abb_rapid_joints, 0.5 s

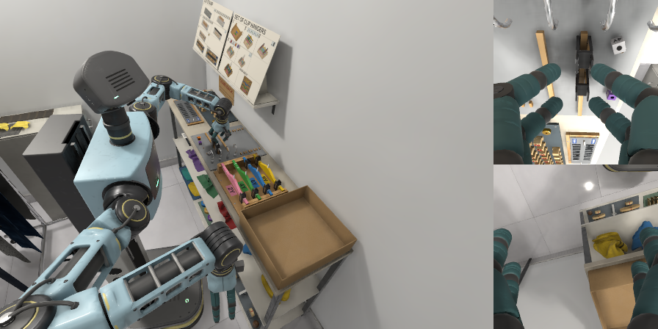R joints 47 117 -39 136 -69 85 117, 290 -375 215, 0 0 -100, 0 100 0, 112, tips 19 -66 131, 19 66 131, -19 66 131, -19 -66 131. L joints 83 85 -92 117 -105 93 -132, 382 427 104, -5 25 -97, -96 -27 -2, 26, tips 19 21 131, 19 -21 131, -19 -21 131, -19 21 131. Torso joints 683. Base. Camera 260 -618 874, 20 71 -67, 98 -20 7
T_ROB_R: MoveAbsJ [47.2,117.0,-38.7,136.3,-69.1,84.8,116.7], vmax, fine, tool0;
T_ROB_R: g_MoveTo 111.7;
T_ROB_R: Set_thumb [18.6,-65.8,131.2];
T_ROB_R: Set_index [18.6,65.7,131.2];
T_ROB_R: Set_middle [-18.6,65.7,131.2];
T_ROB_R: Set_ring [-18.6,-65.7,131.2];
T_ROB_L: MoveAbsJ [83.5,84.9,-91.5,116.5,-104.9,93.4,-131.7], vmax, fine, tool0;
T_ROB_L: g_MoveTo 26.0;
T_ROB_L: Set_thumb [18.8,21.1,130.9];
T_ROB_L: Set_index [18.6,-21.2,131.0];
T_ROB_L: Set_middle [-18.6,-20.9,130.8];
T_ROB_L: Set_ring [-18.6,21.3,131.2];
Set_torso [682.6];
Set_base [0.0,0.0,0.0];

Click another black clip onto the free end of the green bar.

T_ROB_R: MoveAbsJ [47.1,116.9,-38.7,136.3,-69.3,84.9,116.8], vmax, fine, tool0;
T_ROB_L: MoveAbsJ [81.4,88.5,-92.6,116.4,-105.9,90.6,-134.7], vmax, fine, tool0;
T_ROB_L: g_MoveTo 26.2;
T_ROB_L: Set_thumb [18.7,21.2,130.6];
T_ROB_L: Set_index [18.6,-22.0,130.9];
T_ROB_L: Set_middle [-18.6,-21.3,130.9];
T_ROB_L: Set_ring [-18.6,21.1,130.9];
Set_base [-0.1,0.2,0.0];
